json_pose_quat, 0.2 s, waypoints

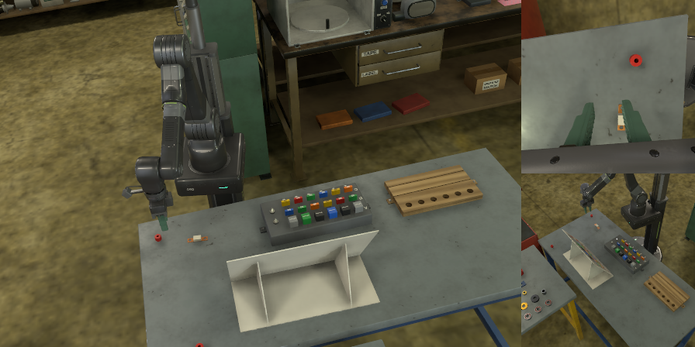R 503 -93 130, 0 0 -100, -98 -18 0, 34. Base. Camera 1804 365 1406, -76 -7 -64, -2 100 -9
{"arm": {"position": [0.503, -0.093, 0.130], "rotation": [0.000, -0.769, 0.639, -0.003], "gripper": 0.034}, "base": [0.000, 0.000, 0.000]}

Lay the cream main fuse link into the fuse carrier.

{"arm": {"position": [0.483, -0.048, 0.123], "rotation": [0.000, -0.758, 0.652, -0.002]}, "base": [0.000, 0.001, 0.000]}
